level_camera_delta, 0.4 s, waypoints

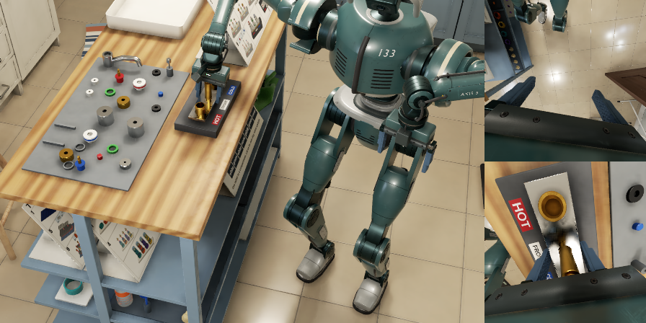R -108 1432 1713, -11 99 3, -95 -11 30, 56. L 402 1228 1232, 0 100 0, 82 0 -57, 110. Base. Camera 1485, 0 71 70, 100 0 0

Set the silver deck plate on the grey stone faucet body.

R500500500500500500510 L500500500
